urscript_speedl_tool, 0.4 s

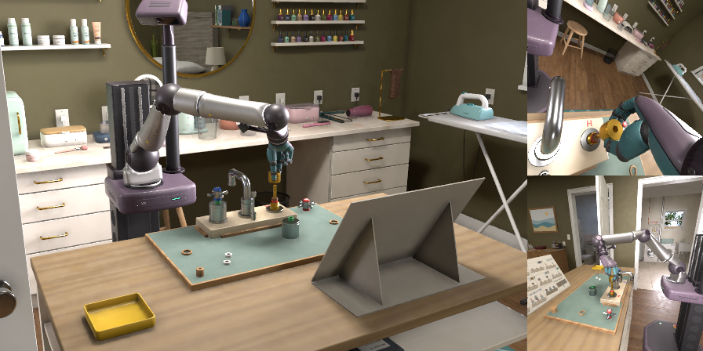R 39 505 1733, 0 100 0, 14 0 99, 29, tips 15 24 124, 24 69 125, 6 67 125, -10 43 56, -22 42 51. Base. Camera 674, 0 28 96, 100 -1 0

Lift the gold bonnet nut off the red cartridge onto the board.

speedl(in_tool([-0.157, -0.072, 0.013, 0.00, 0.00, 0.88]), a=5)
rq_move(216)
set_thumb([0.000, 0.000, 0.000])
set_index([0.000, 0.000, 0.000])
set_middle([0.000, 0.000, 0.000])
set_ring([0.000, 0.000, 0.000])
set_little([0.000, 0.000, 0.000])
set_base([0.000, 0.000, 0.000])
